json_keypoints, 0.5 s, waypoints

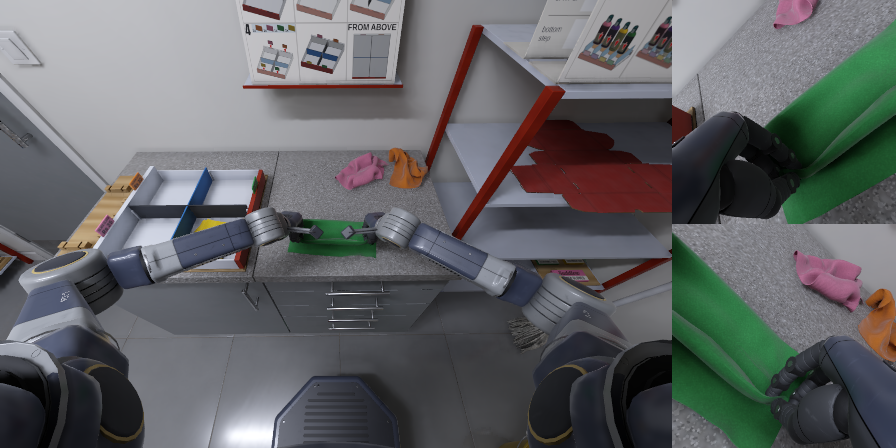R 522 -103 21, -1 0 -100, 99 10 -1, 0, tips 16 47 122, 26 55 125, 3 48 122, -10 43 56, -22 42 51. L 527 119 20, 0 0 -100, -99 12 0, 0, tips 19 -47 122, 26 -58 127, 5 -44 120, -10 -43 56, -22 -42 51. Base. Head 0 52. Camera 108 0 634, 61 0 -79, 0 -100 0
{"right": {"points": [522.8, -103.6, 141.3, 512.1, -104.5, 21.3, 532.0, -102.4, 21.2], "thumb": [16.5, 46.8, 121.5], "index": [26.1, 54.8, 124.9], "middle": [2.9, 47.5, 121.7], "ring": [-10.0, 42.8, 56.1], "little": [-21.6, 41.5, 51.3]}, "left": {"points": [527.2, 118.6, 139.6, 517.0, 120.2, 19.7, 536.8, 117.7, 19.6], "thumb": [19.4, -47.3, 121.7], "index": [25.9, -58.4, 126.8], "middle": [5.0, -44.5, 120.0], "ring": [-10.5, -42.6, 56.1], "little": [-21.7, -41.6, 51.2]}, "base": [0.0, 0.0, 0.000], "head": [0.000, 0.908]}

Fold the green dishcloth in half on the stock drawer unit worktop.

{"right": {"points": [523.3, -103.4, 139.6, 512.2, -104.4, 19.7, 532.1, -102.4, 19.5], "thumb": [19.7, 74.9, 105.6], "index": [20.1, 37.9, 116.7], "middle": [5.0, 37.5, 115.6], "ring": [-10.1, 43.0, 55.9], "little": [-20.8, 41.3, 51.4]}, "left": {"points": [528.7, 118.8, 137.7, 518.1, 120.6, 17.8, 538.0, 118.2, 17.7], "thumb": [20.3, -74.3, 105.7], "index": [19.1, -34.9, 116.5], "middle": [4.6, -38.5, 116.0], "ring": [-10.7, -42.9, 55.7], "little": [-21.2, -41.6, 51.2]}, "base": [0.1, 0.0, 0.000]}
